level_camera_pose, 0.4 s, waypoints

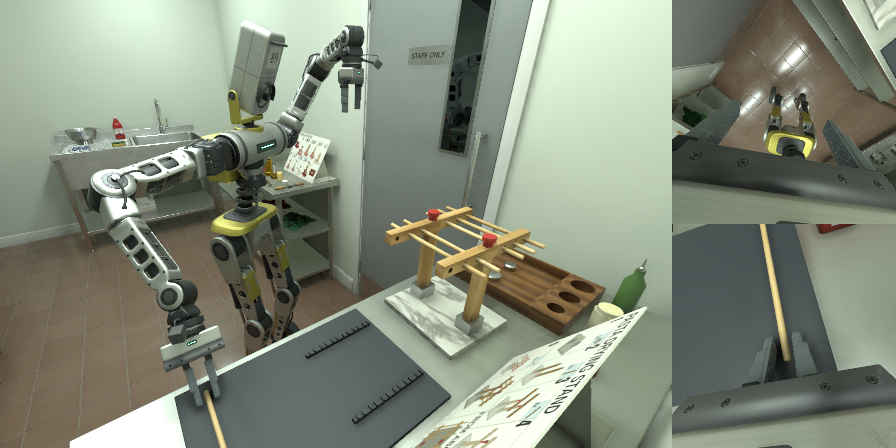R -259 576 406, 36 77 -53, -83 0 -55, 23. L 53 101 1135, 0 100 0, -40 0 -92, 110. Base. Camera 602, 0 44 90, 100 0 0
R435644352536577447417500445023 L513525534500600500460500408110 B500500500

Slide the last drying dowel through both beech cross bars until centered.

R435645352535577446417500445000
